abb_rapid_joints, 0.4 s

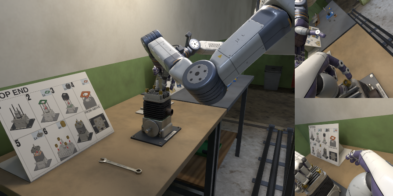R joints 8 52 -23 112 85 -37 29, 490 -161 251, -8 82 -57, 100 9 0, 96, tips 15 -20 119, 21 114 120, 4 115 121, -13 115 118, -28 112 97. L joints 41 19 -48 95 73 -86 -50, 461 -6 211, 0 0 -100, 25 97 0, 0, tips 4 -37 124, 27 -56 124, 7 -45 69, -10 -41 62, -22 -41 56. Torso joints 901. Base. Camera 269 975 469, 26 -92 -29, -96 -28 0
T_ROB_R: MoveAbsJ [8.2,52.3,-22.8,111.6,84.6,-37.2,29.2], vmax, fine, tool0;
T_ROB_R: g_MoveTo 96.0;
T_ROB_R: Set_thumb [14.7,-20.1,118.6];
T_ROB_R: Set_index [21.2,113.9,119.8];
T_ROB_R: Set_middle [3.8,114.5,120.8];
T_ROB_R: Set_ring [-12.8,114.8,117.5];
T_ROB_R: Set_little [-28.0,112.2,96.6];
T_ROB_L: MoveAbsJ [41.5,18.9,-48.2,95.3,73.1,-85.5,-50.2], vmax, fine, tool0;
T_ROB_L: g_MoveTo 0.0;
T_ROB_L: Set_thumb [3.8,-36.5,124.1];
T_ROB_L: Set_index [27.2,-55.5,124.4];
T_ROB_L: Set_middle [6.9,-44.6,69.1];
T_ROB_L: Set_ring [-10.1,-40.9,62.3];
T_ROB_L: Set_little [-21.7,-41.0,55.7];
Set_torso [901.4];
Set_base [0.0,0.0,0.0];

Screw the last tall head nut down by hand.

T_ROB_R: Set_thumb [15.6,-20.5,118.7];
T_ROB_R: Set_index [21.2,114.0,119.2];
T_ROB_R: Set_middle [3.8,115.0,121.1];
T_ROB_R: Set_little [-28.0,112.5,97.0];
T_ROB_L: g_MoveTo 7.5;
T_ROB_L: Set_thumb [16.8,-31.6,124.0];
T_ROB_L: Set_index [15.6,-60.4,124.8];
T_ROB_L: Set_middle [6.9,-44.6,68.3];
T_ROB_L: Set_ring [-10.1,-40.9,62.5];
T_ROB_L: Set_little [-21.4,-41.0,55.7];
Set_base [-0.1,-0.1,0.0];
